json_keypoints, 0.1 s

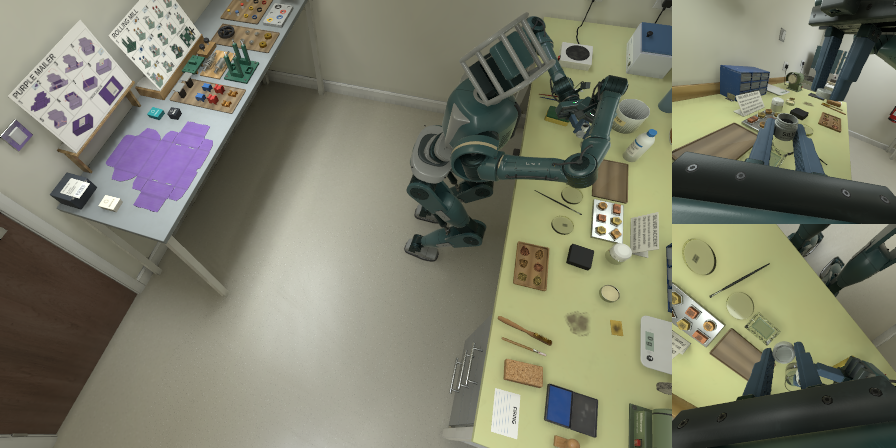R 377 12 1029, 0 0 -100, -85 53 0, 27. L 401 85 975, 43 -90 -6, -90 -43 0, 24. Base. Camera -57 -1132 2184, -22 42 -88, 94 32 -8
{"right": {"points": [376.6, 12.7, 1149.2, 396.9, -0.4, 1029.3, 356.8, 24.8, 1029.1]}, "left": {"points": [349.5, 193.5, 982.3, 381.0, 75.8, 975.3, 421.0, 94.9, 975.4]}, "base": [0.0, 0.0, 0.000]}

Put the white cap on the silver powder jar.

{"right": {"points": [384.2, 38.4, 1162.2, 394.7, 33.6, 1042.4, 376.3, 41.3, 1042.1]}, "left": {"points": [349.5, 193.4, 982.1, 391.9, 80.9, 975.2, 410.1, 89.6, 975.2]}, "base": [0.1, 0.2, 0.000]}
